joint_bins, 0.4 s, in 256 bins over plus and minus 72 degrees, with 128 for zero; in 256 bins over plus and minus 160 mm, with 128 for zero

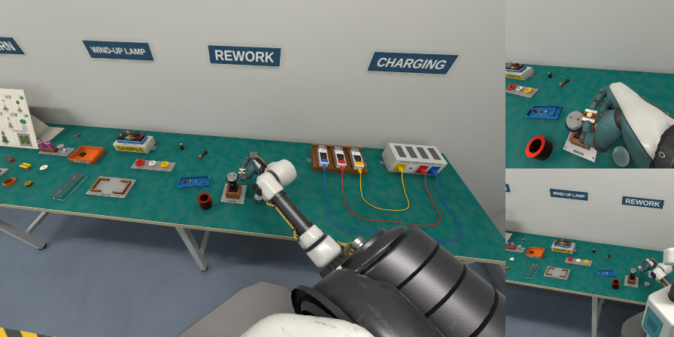R joints 1 21 102 20 -48 60, 527 -305 150, 44 54 -72, 77 -64 0, 12, tips 17 28 107, 17 64 108, 6 45 63, -10 42 56, -22 42 51. Torso joints 457. Base. Head -34 47. Camera 57 -48 758, 56 -37 -74, -55 -83 0

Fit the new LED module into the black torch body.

131 124 125 125 127 126 0 128 128 128 128 128 128 128 128 128 128 128 128 128 128 128 128 128 128 128 128 128
